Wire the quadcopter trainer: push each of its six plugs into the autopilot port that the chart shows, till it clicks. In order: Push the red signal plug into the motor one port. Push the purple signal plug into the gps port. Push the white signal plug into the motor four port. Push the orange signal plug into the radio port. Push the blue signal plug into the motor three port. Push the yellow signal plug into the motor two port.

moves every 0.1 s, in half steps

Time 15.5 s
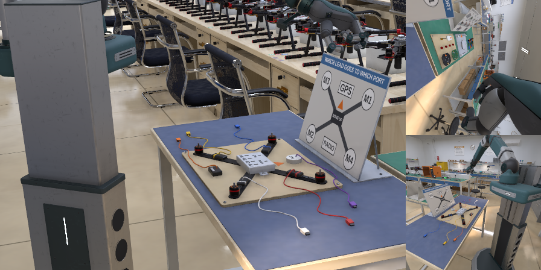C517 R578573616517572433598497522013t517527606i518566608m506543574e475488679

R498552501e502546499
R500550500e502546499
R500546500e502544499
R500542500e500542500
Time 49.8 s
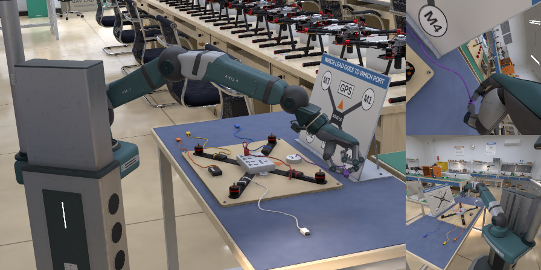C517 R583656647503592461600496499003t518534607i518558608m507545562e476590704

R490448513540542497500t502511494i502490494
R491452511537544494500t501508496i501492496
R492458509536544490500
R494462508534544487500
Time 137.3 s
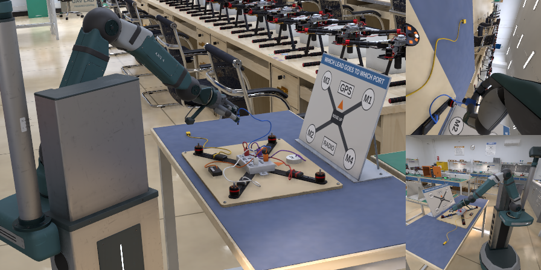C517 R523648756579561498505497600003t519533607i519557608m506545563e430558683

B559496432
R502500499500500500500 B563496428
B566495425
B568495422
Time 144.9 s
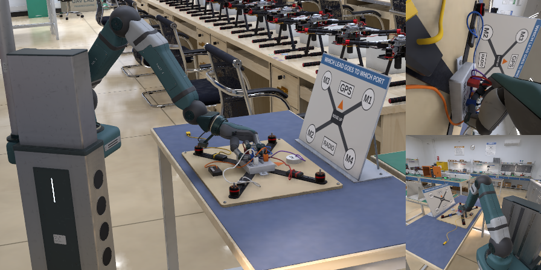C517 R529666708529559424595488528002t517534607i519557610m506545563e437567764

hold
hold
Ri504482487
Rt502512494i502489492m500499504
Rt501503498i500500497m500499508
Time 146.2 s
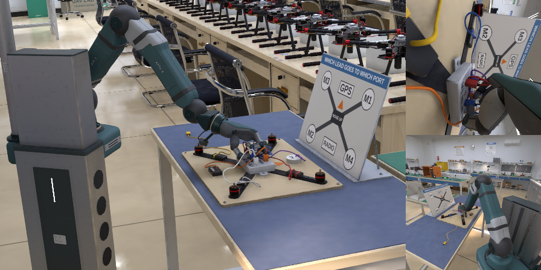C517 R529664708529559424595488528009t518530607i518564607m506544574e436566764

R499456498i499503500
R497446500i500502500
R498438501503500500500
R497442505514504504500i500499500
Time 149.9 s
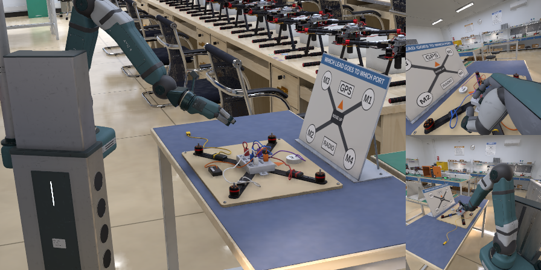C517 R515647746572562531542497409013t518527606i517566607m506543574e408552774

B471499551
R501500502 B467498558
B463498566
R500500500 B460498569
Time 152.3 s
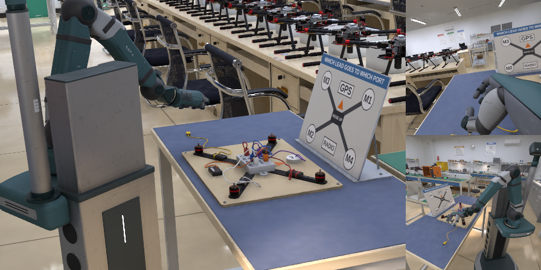C517 R485647795504562578600497497013t518527606i517566607m506543574e412552712

hold
hold
hold
hold
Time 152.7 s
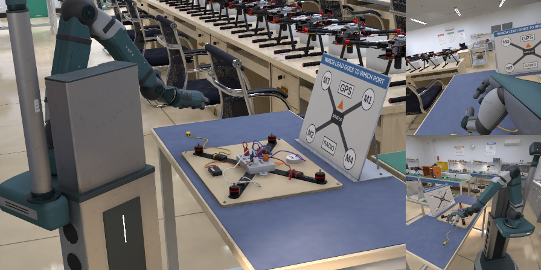C517 R485647795504562578600497497013t518527606i517566607m506543574e412552712

hold
hold
hold
R498504501 B500500500
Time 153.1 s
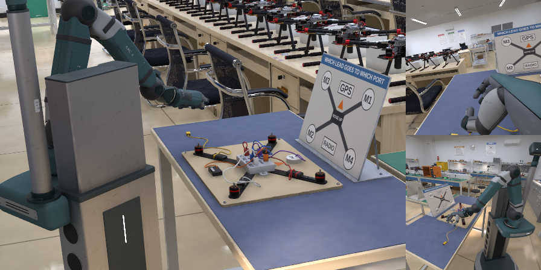C517 R484647795504562578600497497013t518527606i517566607m506543574e411552712

R493522511500498500500
R487542522500494500500
R483560533500492500500
R480570535503492500500
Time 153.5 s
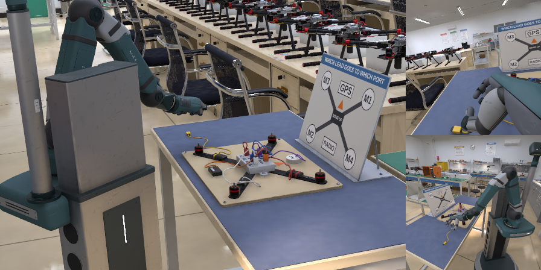C517 R482655799501563578600497501013t518527606i517566607m506543574e417554718

R479574537503492500500
R480570535500492500500
R482558528500494500500
R486542520501496502500
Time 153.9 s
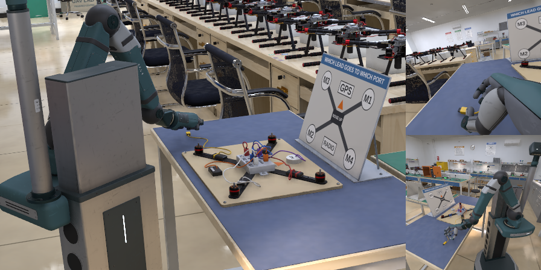C517 R478669806497562578600497506013t518527606i517566607m506543574e425562731

R492522512
R497506505500498500500
hold
hold
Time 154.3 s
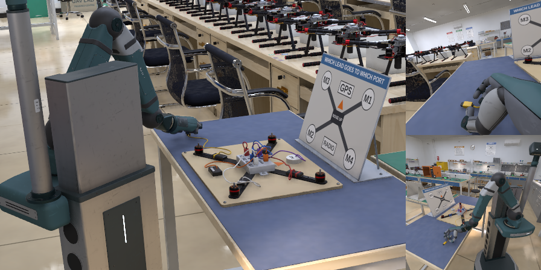C517 R477673808496562579600498508013t518527606i517566607m506543574e426564733

R508508512
R514516522
R510524518
R502526506
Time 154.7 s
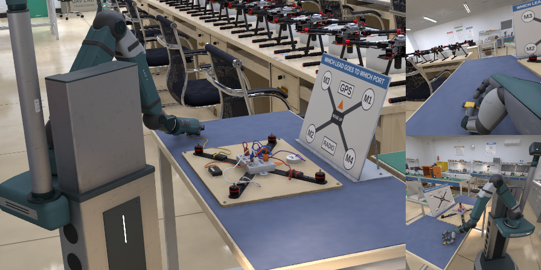C517 R478675811495562579600498508013t518527606i517566607m506543574e429567736

R500518500
hold
Rt500505500i501495500
hold
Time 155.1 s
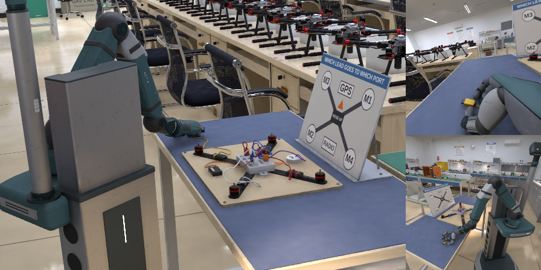C517 R479677811496562579600497508012t518527606i517566607m506543573e430568738

hold
Rt499503500i500495500
hold
Rt499498500i500495501
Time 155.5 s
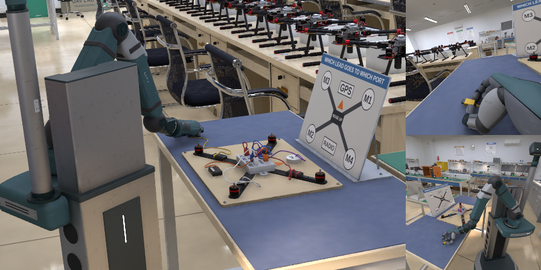C517 R479677811496562578600497508005t518532607i518560608m506543573e430568737

Ri500498500
Rt499502499i500498499m500501500
Rt500506498i501495497m500501498
Rt500508497i501493496m500500497
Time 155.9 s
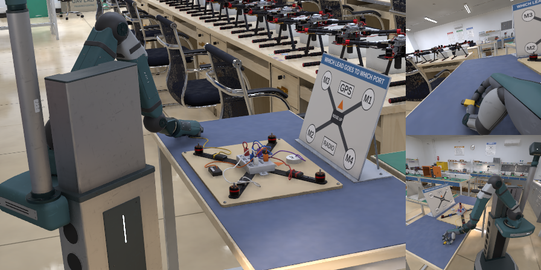C517 R479677811496562578600497508004t518531606i518558608m506543573e430568737

Rt500508497m500500497
Rm500500497
Ri501493497m500500497
Rm501500497
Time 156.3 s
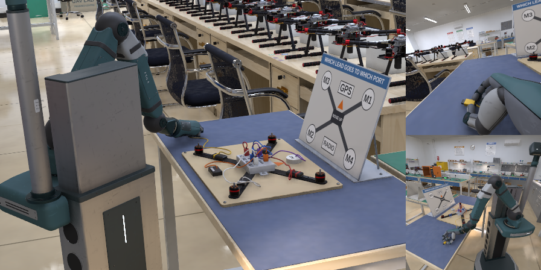C517 R479677811496562579600497508003t518533606i518558608m506544570e430568737

Rm501500497
R497504500t501512494i503488493m501500497
R499496498t502517490i504483489m500500497
R500486494t501518490i502483489m500500497
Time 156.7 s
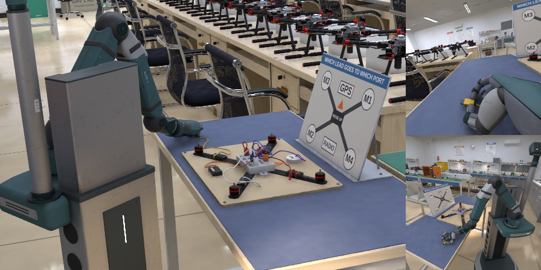C517 R479677811495562578600497508002t518533606i523557608m506544567e429567737

R503476492500502500500t501517491i498485491m500500497
R505462485493500498500t502512494i501488493m500500497
R509446477480496498500t502508496i501491495
R512438468465490496500t502509495i500490494m500501498
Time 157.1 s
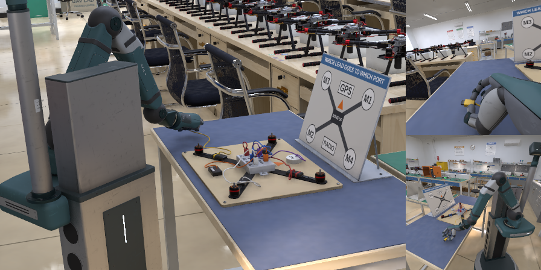C517 R480671808496565576600497508002t517534607i521557609m506544564e425561730

R517442467452482493500
R519452470450474490500t501511494i501489493
R516460473450468488500t501513493i503487492
R516466476453464485500t501515492i503485491
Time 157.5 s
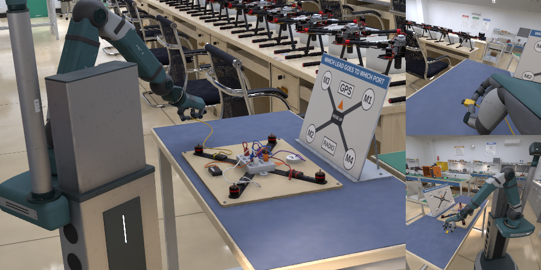C517 R483659800491589545596496528003t518533607i518558608m506545562e417555719

R516472479458460481500t501514492i503486491
R517476483461458478500t501512493i503488492
R515478484465456477500t500509496i501491495
R512482487468456475500
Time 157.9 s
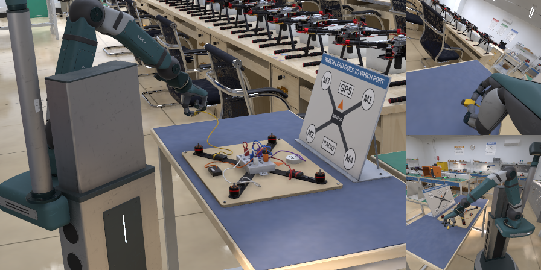C517 R486655795495598517584495554003t518533607i519558608m506545562e416554717

R512484490471454472500
R513486491474454470500
R512490490477456467500
R512490490480456464500t501511494i502489493
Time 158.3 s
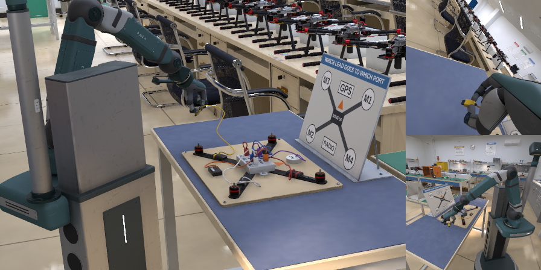C517 R490651792517598496556493582003t517533607i518558609m506545562e415553716

R512490492482458460500t501510495i502490494
R513492494485460458500t501509495
R513496494488464455500
R512496495491470458500
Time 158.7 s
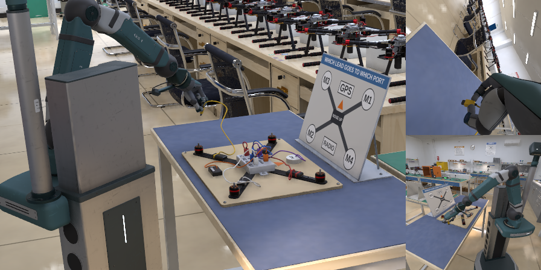C517 R494649790548587495527491596003t517533607i518558609m506545562e413552714

R510498497494478463500
R507500499496486474500
R503500500498494488500
hold
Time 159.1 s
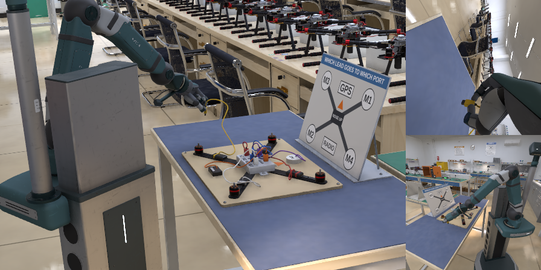C517 R496648790564577499513491599003t517533607i518558609m506545562e413552714

hold
hold
B501500498
B504500492
B509500484
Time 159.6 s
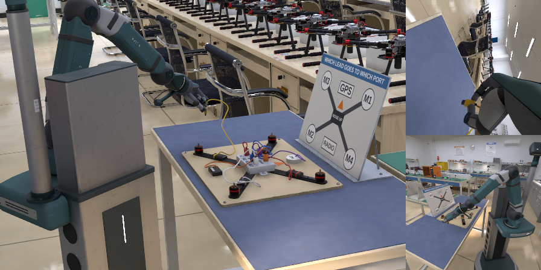C517 R497648790564577498514490599003t517533607i518558609m506545562e413552714

B513500475
R500500500 B517499467
B522499458
B526499453
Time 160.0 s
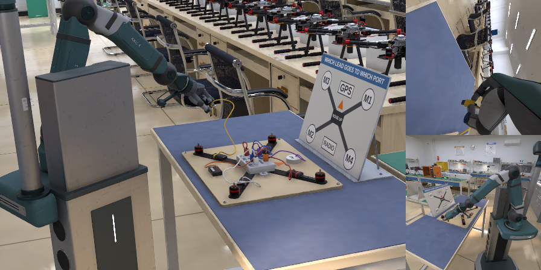C517 R502648785564577492524490597003t517533607i518558609m506545562e410552718

B529499446
R502500499 B532498439
B535498433
Rt500508495 B538498429
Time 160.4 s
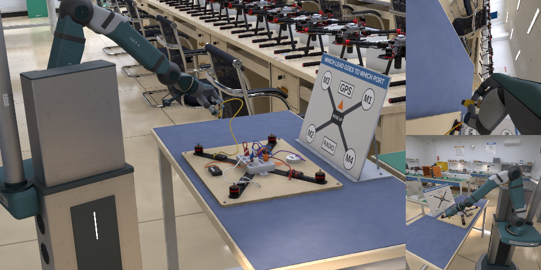C517 R509648776561577480541490590003t517533607i518558609m506545562e407552727

B540497424
B541497420
B542497419
B543497419
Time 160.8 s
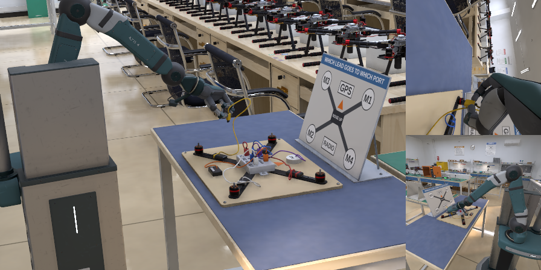C517 R515648764556577468559490580003t517533607i518558609m506545562e405552739

B543496417
B542496418
R500500497 B541497421
B540497426
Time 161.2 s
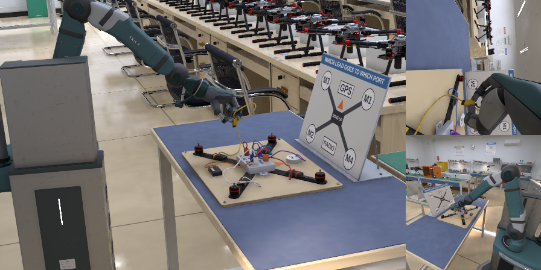C517 R519648747545577454579490561003t517533607i518558609m506545562e406552751

B538497427
B536497431
B533497437
R500500500 B530498443
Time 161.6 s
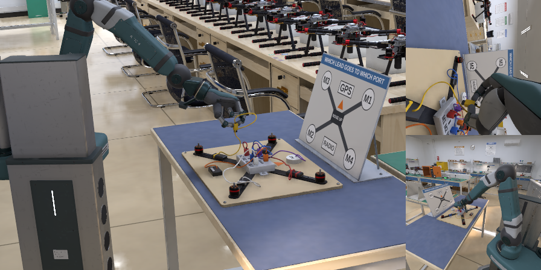C517 R518648733534577445590491542003t517533607i518558609m506545562e409552762

B527498451
R500500500 B523498458
B519499465
R500500500 B514499473
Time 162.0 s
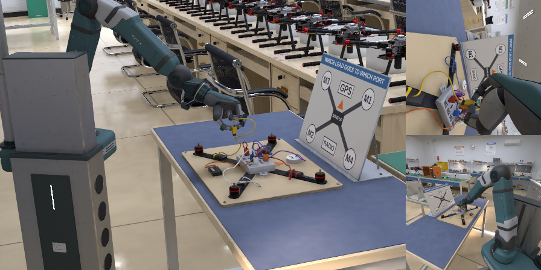C517 R517648726526577441595491530003t517533607i518558609m506545562e412552768

B510499480
B505499488
R501500502
R500500500
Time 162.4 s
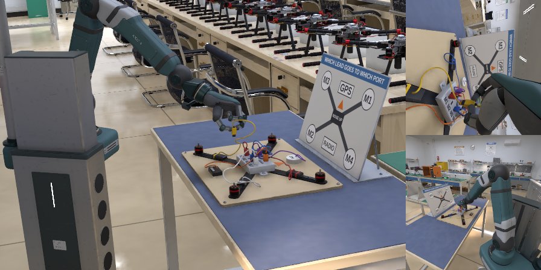C517 R516648724524577440596490527003t517533607i518558609m506545562e413552770

Rt499508496
hold
hold
hold
